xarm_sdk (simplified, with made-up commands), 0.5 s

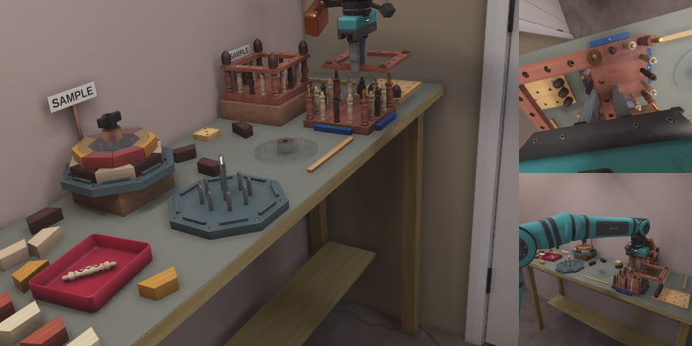R 775 -43 986, 0 0 -100, -28 96 0, 24. Camera -127 950 1324, 73 -55 -41, -63 -77 -9
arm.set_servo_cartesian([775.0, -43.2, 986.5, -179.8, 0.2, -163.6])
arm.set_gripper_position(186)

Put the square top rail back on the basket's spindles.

arm.set_servo_cartesian([750.3, 45.0, 982.0, -179.8, 0.1, -163.6])
arm.set_gripper_position(1)
